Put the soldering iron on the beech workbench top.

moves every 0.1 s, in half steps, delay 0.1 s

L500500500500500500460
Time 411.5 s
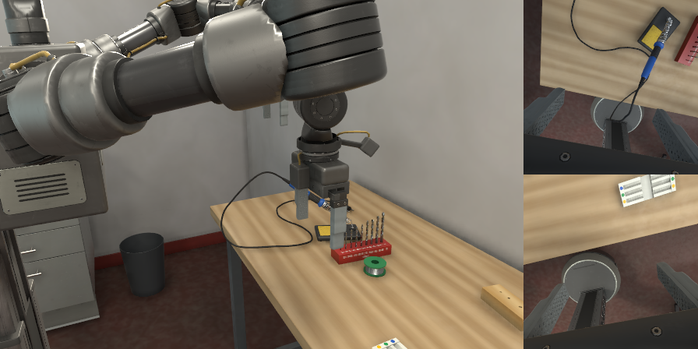C519 R523581408500600500536500407110e516502350 L511560538500600500535500406110e453485556

L507508494500502500460
L517522483499506502460e518500475
L534542468500512504500e537506450
L547558456500520506462e553522430
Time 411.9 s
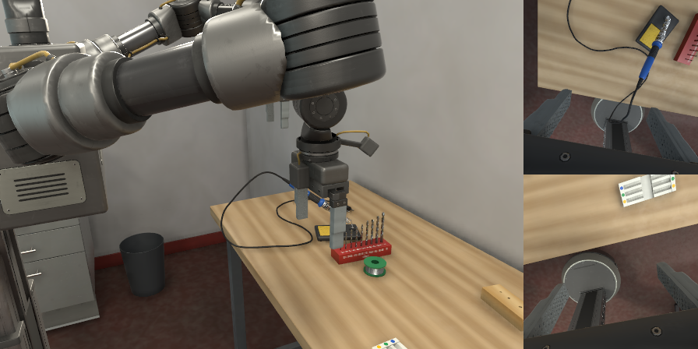C519 R523581408500600500536499407110e516502350 L514564536498600500531500405080e457486551

L554572450499526508500e563544419
L554578450498530510500e562556411
L548584452498532510500
L544588457499530508500
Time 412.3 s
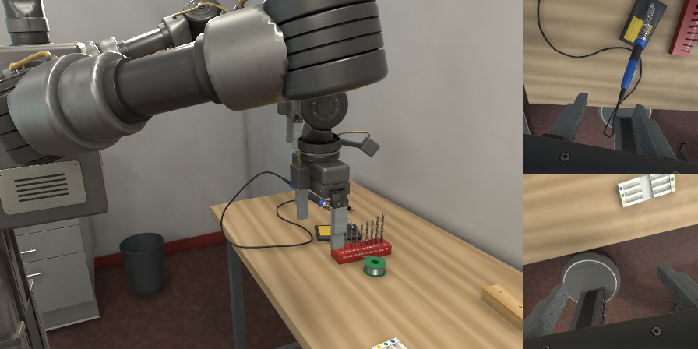C519 R524581408500600500535500407110e516502350 L525580525491600500512501401057e470497532

L537580465498524506500
L527566474499518504500
L517544485
L506520496
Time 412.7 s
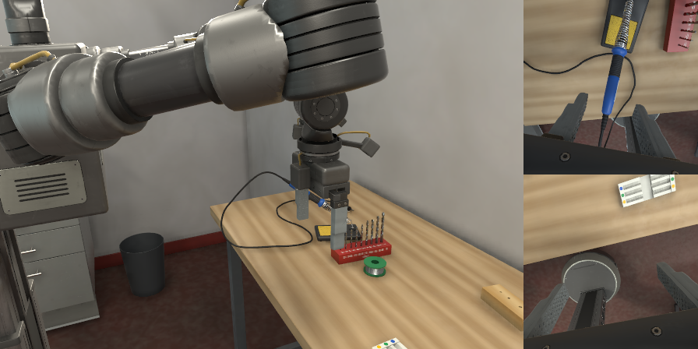C519 R524581408500600500536500407110e516502350 L531594520487599500498500400057e476511517

hold
L499500502
hold
L501500498500502500500
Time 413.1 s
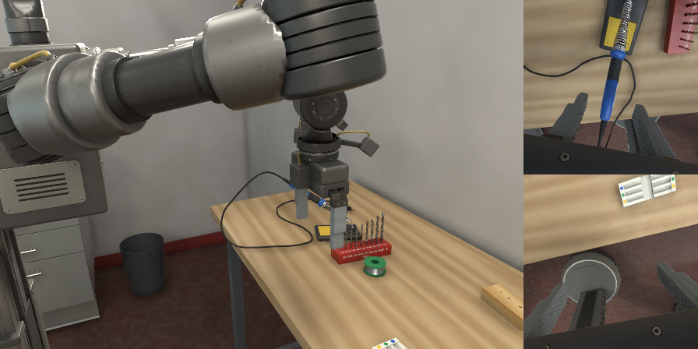C519 R523581408500600500536500407110e516502350 L531594520488599500499500400057e476511517

hold
hold
L497522503
L495544502
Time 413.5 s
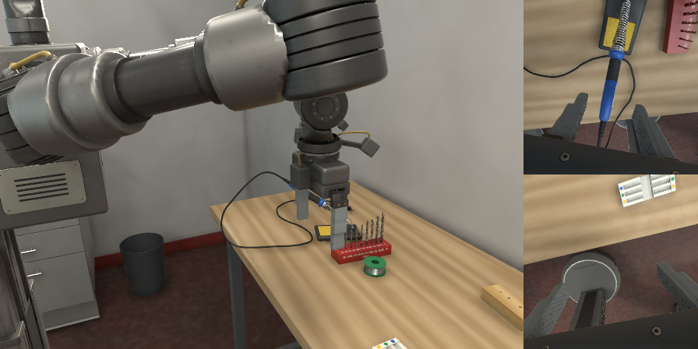C519 R523581408500600500535500407110e516502350 L531595520488599500498500400057e477512517

L495562502
L499562502
L500552500
L500536500
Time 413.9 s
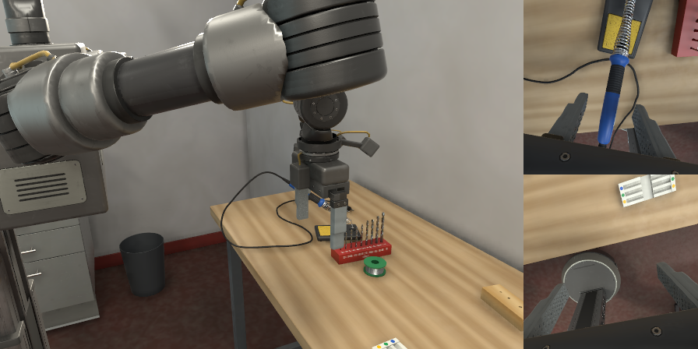C519 R523581408500600500535500407110e516502350 L530607520487599500498500400057e477520517

L500518500
hold
hold
L500500500502500501460
